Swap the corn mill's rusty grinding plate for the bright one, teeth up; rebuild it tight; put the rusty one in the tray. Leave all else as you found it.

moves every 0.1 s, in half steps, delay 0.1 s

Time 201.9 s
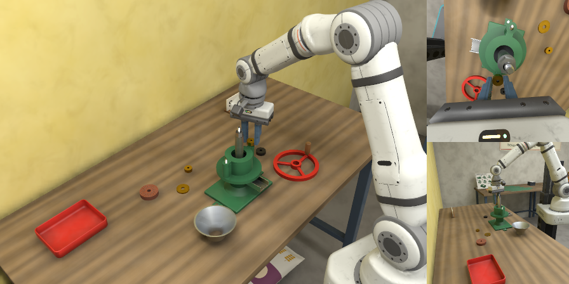C537 R522685496500600500409500542024e565577431

R500500500500508500500
R500500500500546500500
R500500500501590499500
R500500500500614497500
R500500500500618497500
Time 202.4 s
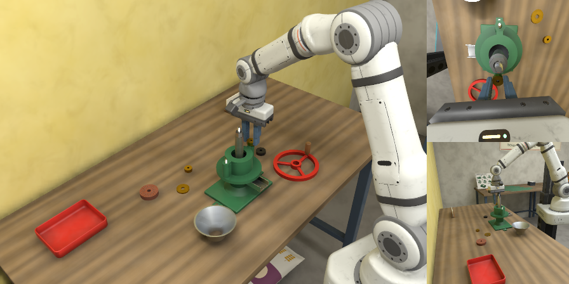C537 R522685496500600500434500575024e565577431

R500500500501620499500
R500500500501620499500
R499500501500620500500
R499500501500620500500
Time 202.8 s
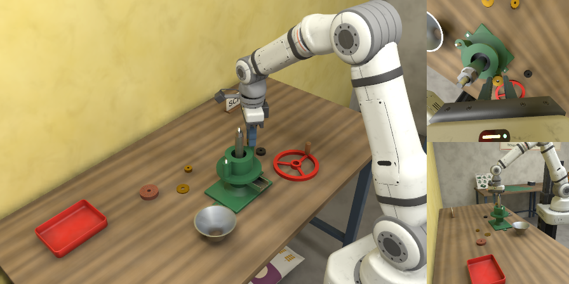C537 R522685496500600500511500599024e565577431

R499500501501620499500
R499500501501620499500
R499500501501618499500
R499500501501618499500
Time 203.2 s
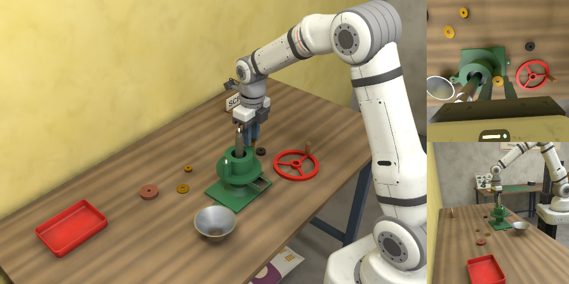C537 R522685496500600500581500559024e565577431

R499500501501620499500
R499500501501620499500
R499500501501620499500
R500500500501620499500
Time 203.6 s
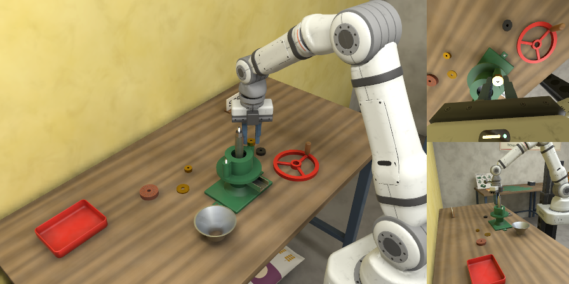C537 R522685496500600500598500480024e565577431

R500500500500620497500
R500500500500620497500
R500500500500620497500
R500500500501620499500
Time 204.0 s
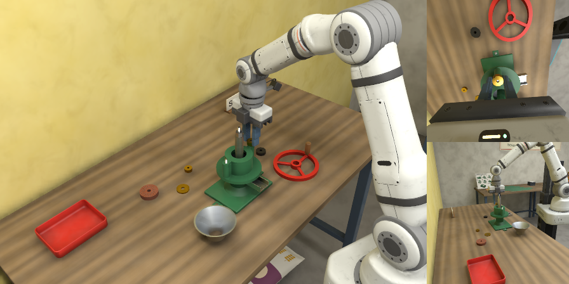C537 R522685496500600500550500413024e565577431

R500500500501620499500
R500500500501620499500
R500500500501618499500
R500500500501612499500
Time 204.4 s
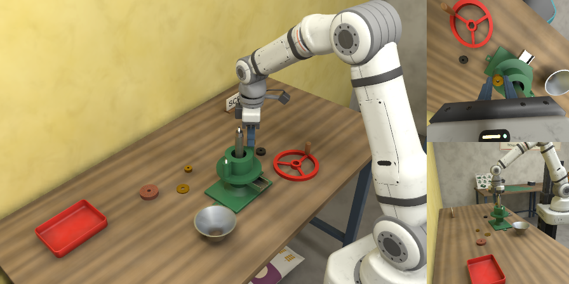C537 R522685496500600500469500405024e565577431

R500500500501574499500
hold
hold
hold
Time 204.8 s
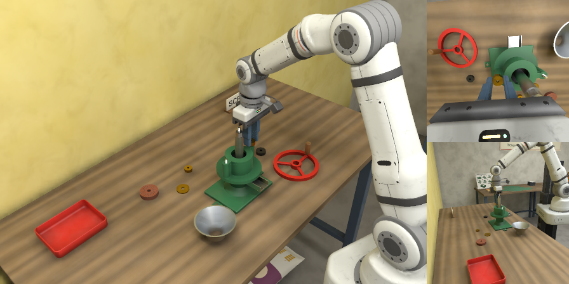C537 R522685496500600500433500426024e565577431

R500500500500500500510
R500500500500500500509
hold
hold
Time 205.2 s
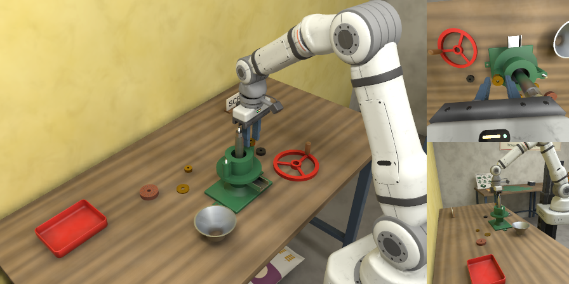C537 R522685496500600500433500426033e565577431

R500498500500476500500
R500498500500430500500
R500500500500396500500
R500500500500382500500
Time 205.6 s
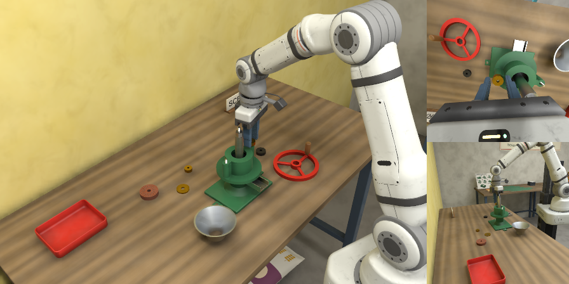C537 R522685496500600500467500406033e565577431

R500500500499380501500
R500500500499380501500
R500500500499382501500
R500500500499380501500
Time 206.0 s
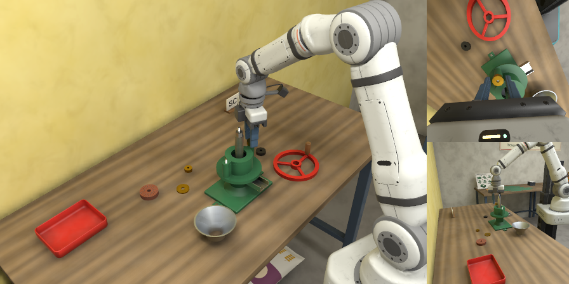C537 R522685496500600500548500412033e565577431

R500500500499380501500
R500500500499380501500
R500500500500382500500
R500500500500382500500
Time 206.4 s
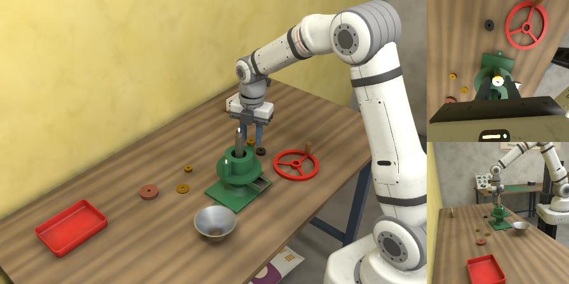C537 R522685496500600500597500477033e565577431

R500500500499380501500
R500498500499380501500
R500498500499380501500
R500500500499380501500
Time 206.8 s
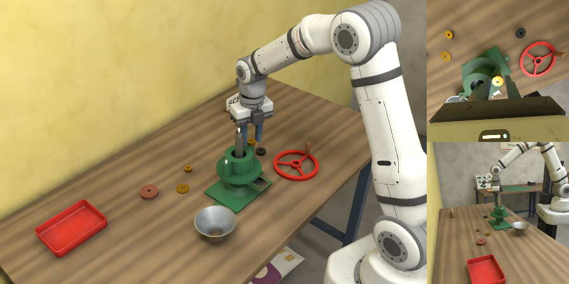C537 R522685496500600500582500557033e565577431

R500500500499380501500
R500500500499382501500
R500500500501382501500
R500500500501380501500
